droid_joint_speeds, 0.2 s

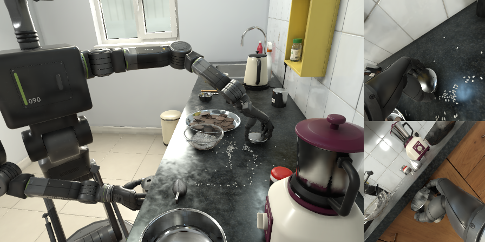R joints 11 1 -57 75 -137 -8 -126, 363 220 854, 3 100 -9, 100 -3 0, 68, tips 15 6 124, 21 88 125, 4 89 125, -12 89 121, -28 89 109. L joints 91 74 -114 72 -121 52 -104, 462 658 935, 1 -1 -100, -50 -87 1, 72, tips 14 -2 124, 22 -89 125, 4 -89 125, -13 -82 121, -28 -84 109. Torso joints 369. Camera 980 -40 1410, -76 50 -42, 57 82 -6

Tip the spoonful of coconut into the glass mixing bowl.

[0.00, 0.00, 0.00, 0.01, 0.00, 0.01, 0.00, 0.45, 0.000, 0.000, 0.000, 0.000, 0.000, 0.000, 0.000, 0.000, 0.000, 0.000, 0.000, 0.000, 0.000, 0.000, 0.000, 0.04, -0.02, -0.08, 0.00, 0.00, 0.00, 0.08, 0.41, 0.000, 0.000, 0.000, 0.000, 0.000, 0.000, 0.000, 0.000, 0.000, 0.000, 0.000, 0.000, 0.000, 0.000, 0.000, -0.001]
